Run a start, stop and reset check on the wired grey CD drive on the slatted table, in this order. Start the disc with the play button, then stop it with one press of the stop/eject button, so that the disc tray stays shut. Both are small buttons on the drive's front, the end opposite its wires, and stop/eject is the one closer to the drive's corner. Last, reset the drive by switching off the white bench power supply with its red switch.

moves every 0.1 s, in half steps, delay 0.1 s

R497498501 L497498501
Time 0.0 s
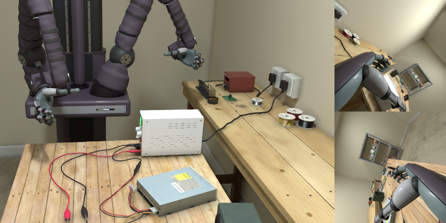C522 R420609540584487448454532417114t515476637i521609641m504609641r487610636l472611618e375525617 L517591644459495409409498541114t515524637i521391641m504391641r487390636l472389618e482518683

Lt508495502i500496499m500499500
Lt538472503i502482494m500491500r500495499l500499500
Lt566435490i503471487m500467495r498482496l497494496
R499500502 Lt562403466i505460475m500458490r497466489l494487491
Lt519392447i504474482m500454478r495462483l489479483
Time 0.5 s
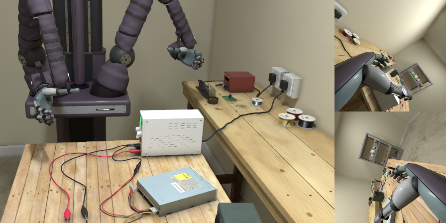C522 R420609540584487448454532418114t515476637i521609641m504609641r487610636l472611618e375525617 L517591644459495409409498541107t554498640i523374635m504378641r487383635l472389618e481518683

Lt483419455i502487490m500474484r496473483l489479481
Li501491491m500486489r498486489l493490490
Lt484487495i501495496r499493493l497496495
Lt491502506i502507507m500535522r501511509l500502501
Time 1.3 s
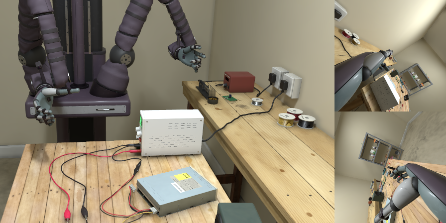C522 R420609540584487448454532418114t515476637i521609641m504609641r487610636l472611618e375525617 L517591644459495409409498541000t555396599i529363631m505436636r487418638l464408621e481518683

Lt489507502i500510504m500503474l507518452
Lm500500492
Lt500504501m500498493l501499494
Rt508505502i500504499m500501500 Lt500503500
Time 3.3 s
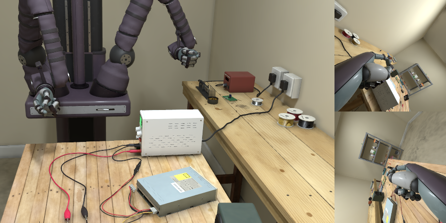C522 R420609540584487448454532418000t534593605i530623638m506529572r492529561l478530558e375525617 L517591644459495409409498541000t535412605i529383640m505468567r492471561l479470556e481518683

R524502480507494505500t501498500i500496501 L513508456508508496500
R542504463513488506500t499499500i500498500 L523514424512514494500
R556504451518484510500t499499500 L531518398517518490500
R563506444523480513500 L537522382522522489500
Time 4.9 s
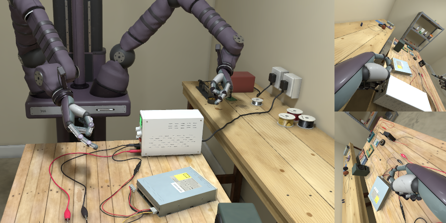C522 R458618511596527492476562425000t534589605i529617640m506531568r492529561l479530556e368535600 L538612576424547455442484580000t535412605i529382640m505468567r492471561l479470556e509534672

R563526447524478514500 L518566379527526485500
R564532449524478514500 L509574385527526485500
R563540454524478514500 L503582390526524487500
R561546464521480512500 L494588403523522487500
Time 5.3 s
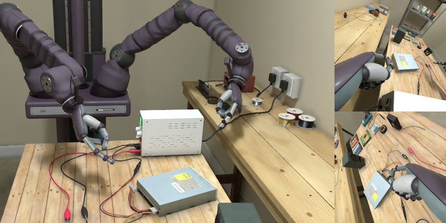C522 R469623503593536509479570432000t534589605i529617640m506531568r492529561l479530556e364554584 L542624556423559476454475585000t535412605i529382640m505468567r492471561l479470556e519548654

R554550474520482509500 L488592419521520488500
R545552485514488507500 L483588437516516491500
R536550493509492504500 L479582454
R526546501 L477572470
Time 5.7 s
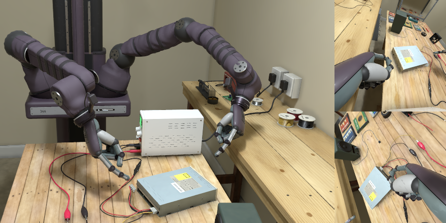C522 R479632498589540523481577438000t534589605i529617640m506531568r492529561l479530556e376575576 L541640541425566494463466587000t535412605i529382640m505468567r492471561l479470556e520563635

R521538505 L479558481
R513528506 L484540489
R507516505 L489524495
R502506504 L494510498
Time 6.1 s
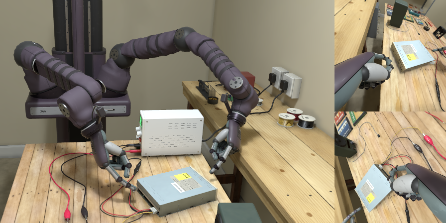C522 R483639498588540525482578440000t534589605i529617640m506531568r492529561l479530556e382582576 L538651537425567496464465587000t535412605i529382640m505468567r492471561l479470556e520570630

hold
hold
hold
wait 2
R497496505 L496496502
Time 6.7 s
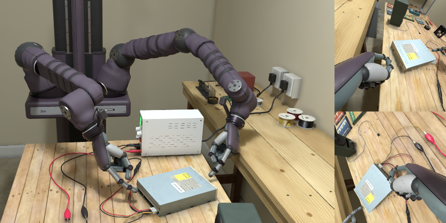C522 R484640499588541525482577440000t534589605i529617640m506531568r492529561l479530556e383582576 L537652536426567496464465587000t535412605i529382640m505468567r492471561l479470556e520571629

R495494504 L495494504
hold
hold
hold
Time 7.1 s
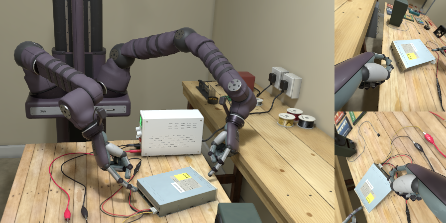C522 R483640499588541525482577439000t534589605i529617640m506531568r492529561l479530556e382581576 L537652536426567496464465587000t535412605i529382640m505468567r492471561l479470556e520570630

R498498503
hold
R498500503 L496498502
R499508509 L488508499
R501518513 L478516497
R505520518 L470520494
R509518518 L467516492
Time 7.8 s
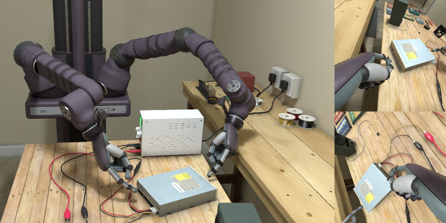C522 R484641500588541525482577440000t534589605i529617640m506531568r492529561l479530556e382581576 L536653536426567496464465587000t535412605i529382640m505468567r492471561l479470556e520570629

R511512520 L468508490
R515506517 L469504488
R514502515 L475500490
R514500512 L480498491
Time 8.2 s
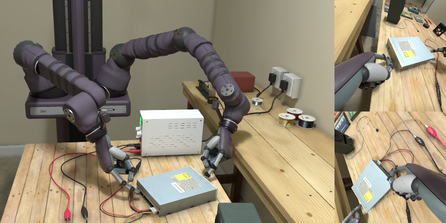C522 R486644502588540525482578440000t534589605i529617640m506531568r492529561l479530556e382581576 L531656534426567496464465587000t535412605i529382640m505468567r492471561l479470556e519570629

R515498510 L481496492
R513498509 L483496493
R509498508 L485498494
R504498505 L488498496
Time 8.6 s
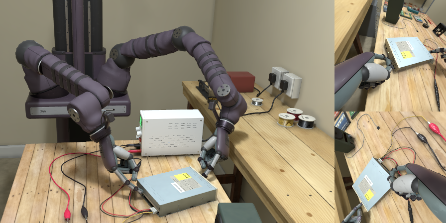C522 R488644504588541525481577439000t534589605i529619639m506531568r492529561l479530556e384580577 L528656533426567496464465586000t535412605i528383640m505468567r492471561l479470556e518569628

R493498500i500497502 L498500503i504499500
R482498495i500496502 L509498511
R472498498 L511498522i505499500
R465498505i500497501 L510498531i504500499
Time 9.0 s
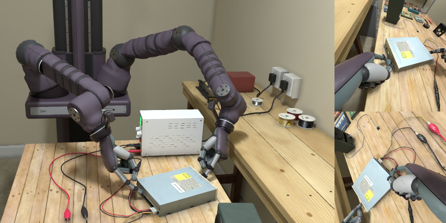C522 R488644504588541525481577439000t534589605i529620640m506531568r492529561l479530556e384580577 L528656533426567495463465586000t535412605i528383641m505468567r492471561l479470556e518569628

R465496519i501500500 L502498540i500501500
R466496528i500501499e458470498 L493498542i498500500
R476498525e467478499 L490496532
R483498518 L492496519
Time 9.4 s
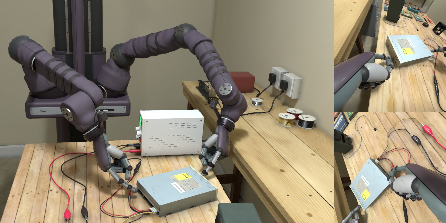C522 R482644505588540525482577439000t534589605i530617641m506531568r492529561l479530556e377576576 L529656539426567496464465587000t535412605i531383640m505468567r492471561l479470556e519566632

hold
hold
L498498503
hold
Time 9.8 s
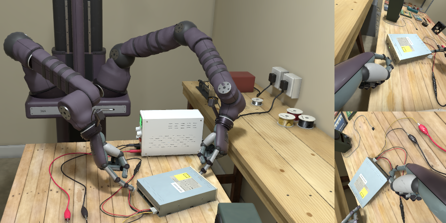C522 R480644507588541525482577439000t534589605i529617640m506531568r492529561l479530556e374574576 L529656541426567496464465587000t535412605i530382640m505468567r492471561l479470556e520565633

hold
hold
R504498505 L493498500
R512498508 L486498495
R515498510 L483498493
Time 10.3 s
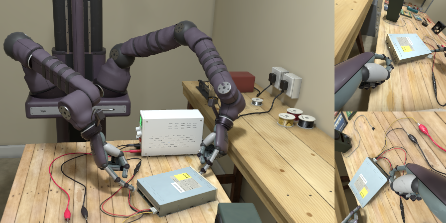C522 R481644507588540525482577439000t534589605i529617640m506531568r492529561l479530556e374574576 L528656541426567496464465587000t535412605i530382640m505468567r492471561l479470556e520564633

R513498509 L483498493
R513498509 L483496493
R515496510 L481496492
R514496512 L481496492
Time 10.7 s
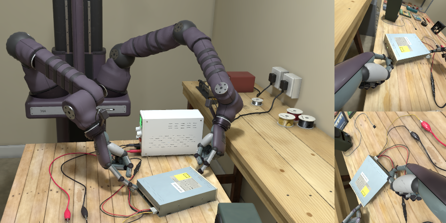C522 R483644509588540525482578440000t534589605i529617640m506531568r492529561l479530556e376574576 L526656540426567496464465587000t535412605i530382640m505468567r492471561l479470556e519564633

R512498511 L482498495
R512498511i500499501 L480498494
R512500511 L480500494500502500500
R512500511 L480500494i504501500
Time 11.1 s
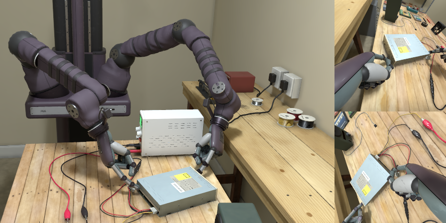C522 R485644510588541524481577439000t534589605i530622638m506531568r492529561l479530556e378573577 L524656539426567495463465586000t535412605i526382640m505468567r492471561l479470556e518563633

R512500511i500494503 L480500494
Ri499492503 Li505501500
Ri499491504
Ri498488505 Li506502500
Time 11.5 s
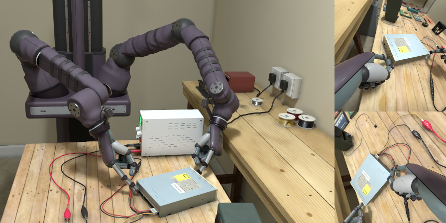C522 R486644510588542523480576439000t534589605i531625637m506531568r492529561l479530556e379572578 L524656538427568494461466586000t535412605i526382640m505468567r492471561l479470556e517562632

Ri498489505 Li507502500
Ri498486505
Ri497485505 Li507504501
R503500509i497484506 L490498500i507504502
R495500504 L500498507i508504502
R482498498i497484506 L511498512i508505502
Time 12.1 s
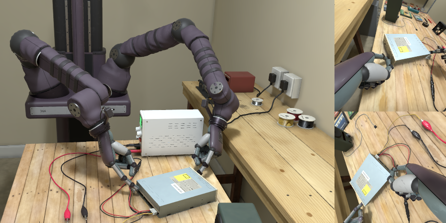C522 R486644509588542523479576439000t534589605i530623638m506531568r492529561l479530556e379572578 L524656538427568494461465585000t535412605i528381639m505468567r492471561l479470556e517562632

R474498492i498484505 L522496518
R464484492 L525484520
R457462499i499491502 L526462523i503503501
R447442517503498499500i500501500 L527440528500504500500i496498500
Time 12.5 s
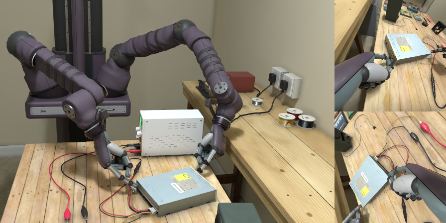C522 R482644508588541524481577439000t534589605i528608643m506531568r492529561l479530556e376573577 L527656540426567496463465586000t535412605i536385641m505468567r492471561l479470556e519563633

R443430544503496499500i501510497e431438516 L528422536500506500500i494497499
R441430571506496499500i502511497 L533420552500508500500i494497499
R446438592506494499500i501508497 L538422565500510500500
R452448605508492498500 L538428575503512499500
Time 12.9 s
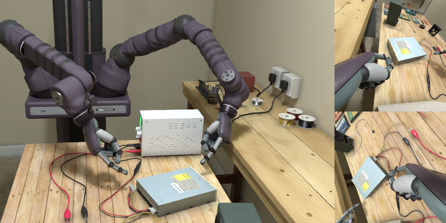C522 R473634514588540526482578440000t534589605i529614642m506531568r492529561l479530556e365562579 L532645546426567498466465587000t535412605i530383640m505468567r492471561l479470556e519558638

R457458611508492498500 L540438583503514499500
R464466616508492498500i500501500 L536446588503514499500
R469472619508492498500 L536456595502514501500
R475480624508490498500e458450544 L531464599502514501500
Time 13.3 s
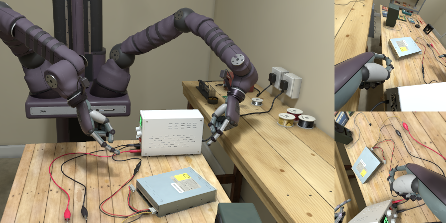C522 R466626532587538531485581443000t534589605i529617640m506531568r492529561l479530556e355549587 L539634560426567504472464589000t535412605i530383640m505468567r492471561l479470556e519553645

R483488624508492498500e464456541 L527474601502514501500
R490498620508492498500 L522482598503514499500
R501506612 L514492592503512499500
R512514598506494499500 L508502583502510501500
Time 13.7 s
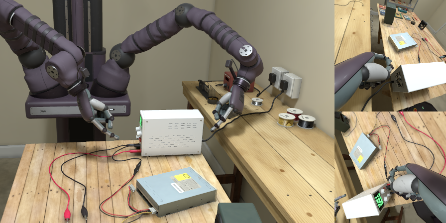C522 R463623553586536536488584446000t534589605i529618640m506531568r492529561l479530556e348540595 L544629577427567510479464591000t535412605i530383640m505468567r492471561l479470556e519549653

R522522581506494499500 L499510575500508500500
R527526560 L494516561500506500500
R529528539 L488518545
R525522524 L487514530
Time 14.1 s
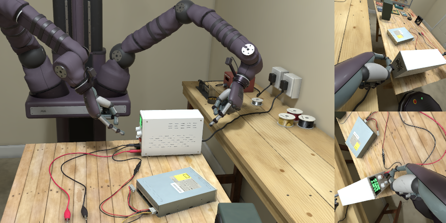C522 R466627567585534540490585449000t534589605i529618640m506531568r492529561l479530556e351537598 L545631590427567514484463592000t535412605i530383640m505468567r492471561l479470556e519546659

R515516513 L490508518
L493504510
hold
R499498502
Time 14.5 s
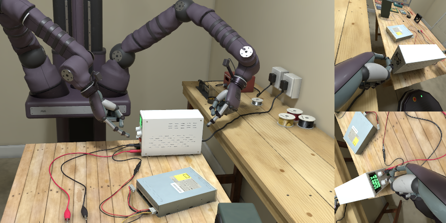C522 R469630570585534541490585449000t534589605i529618640m506531568r492529561l479530556e355537597 L544633594427567515484463592000t535412605i530383640m505468567r492471561l479470556e518545660

hold
hold
R509506501 L493506500
R519512501 L488514496
R528516502 L482518495
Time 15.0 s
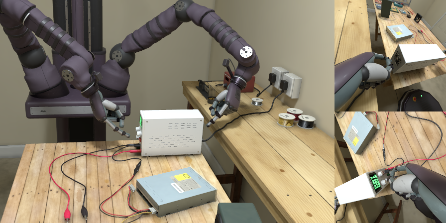C522 R470630570585534540490585449000t534589605i529618640m506531568r492529561l479530556e356537597 L543633594427567515484463592000t535412605i530383640m505468567r492471561l479470556e518545660

R529512503 L477514494
R527506504 L476508496
R524500504 L478504497
R521500505 L481500499
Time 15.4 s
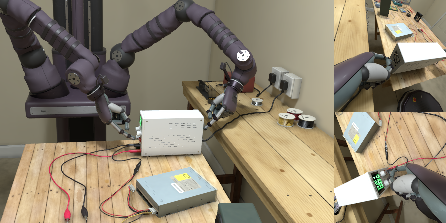C522 R474633571585534541490585449000t534589605i529618640m506531568r492529561l479530556e361538596 L541636593427567515484463592000t535412605i530383640m505468567r492471561l479470556e518545660

R518498505 L484498499
R517498507 L484498499
R517498507 L484498499
R520498509498498499500 L484498499
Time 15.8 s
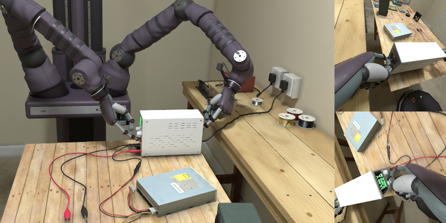C522 R478633571585534540490585449000t534589605i529619640m506531568r492529561l479530556e364538596 L538637592427567515484463592000t535412605i530383640m505468567r492471561l479470556e517544660

R522498510 L484498499
Ri503497501
L487500498
R513498506i504496501 Li503501500
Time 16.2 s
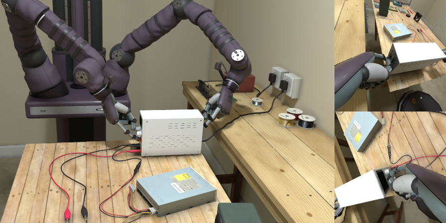C522 R480633572585536539488585448000t534589605i526620639m506531568r492529561l479530556e367537598 L536636592428568513483463591000t535412605i527382640m505468567r492471561l479470556e516543661

Ri505495501 Li504501500
Ri505495502
Ri506495502 Li505500500
R502498504i506494502 L497500501
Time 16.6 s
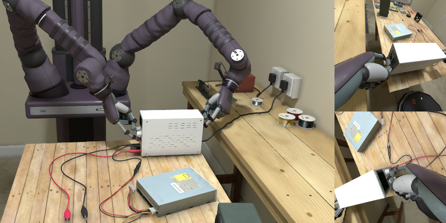C522 R480633572584537539487585448000t534589605i527620639m506531568r492529561l479530556e368537598 L536636592428568513482464591000t535412605i527383640m505468567r492471561l479470556e516543661

R486498503i507493502 L509500504i506500500
R468496497i507493503e453514480 L523498506
R450490492 L536492508
R433478488 L542478510i499500500
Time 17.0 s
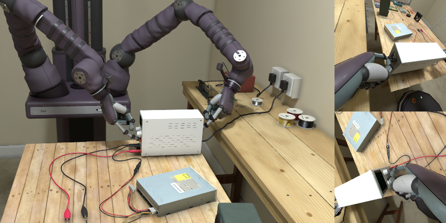C522 R477633571585536540489585448000t534589605i533615641m506531568r492529561l479530556e365537597 L539637592427567514484463591000t535412605i533383640m505468567r492471561l479470556e517544660

R421466487i497502499 L546456510i497500500
R419446488i496504498 L544434511i497500500
R419424488i496504498 L539416510i498500500
R427412489 L532410507
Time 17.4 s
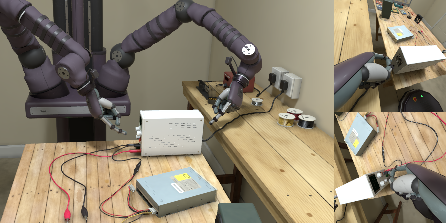C522 R465627569585535540490585448000t534589605i531616640m506531568r492529561l479530556e352536598 L547629594427567515484463591000t535412605i530383640m505468567r492471561l479470556e519546660

R441408491i499501500 L523412506
R456416494e447484534 L517422504
R468428497 L512434504
R477448499 L508452503
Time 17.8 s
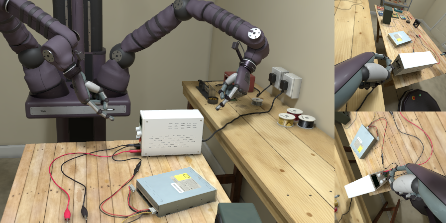C522 R455612567585535540490585448000t534589605i529617640m506531568r492529561l479530556e340532605 L551615595428567515484463592000t535412605i530383640m505468567r492471561l479470556e517544660

R488470499
L499488502
hold
hold
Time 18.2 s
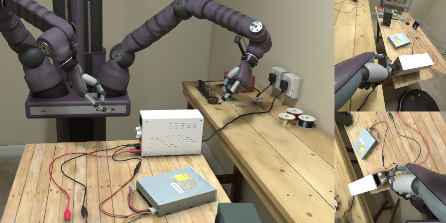C522 R453607567585535541490585448000t534589605i529617640m506531568r492529561l479530556e337531608 L552611595427567515484463592000t535412605i530383640m505468567r492471561l479470556e517543660

hold
hold
hold
hold
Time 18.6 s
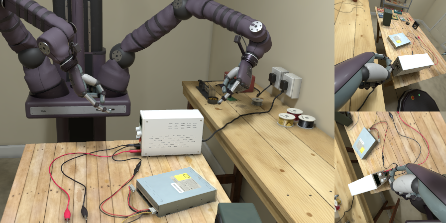C522 R453607567585534541490585448000t534589605i529617640m506531568r492529561l479530556e337531608 L552611595427567515484463592000t535412605i530383640m505468567r492471561l479470556e517543660

hold
hold
hold
hold
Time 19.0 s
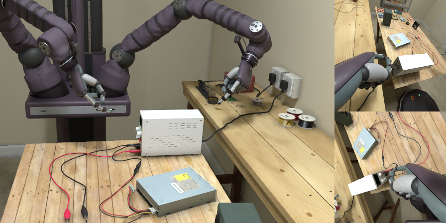C522 R453607567585534541490585448000t534589605i529617640m506531568r492529561l479530556e337531608 L552611595427567515484463592000t535412605i530383640m505468567r492471561l479470556e517543660

done
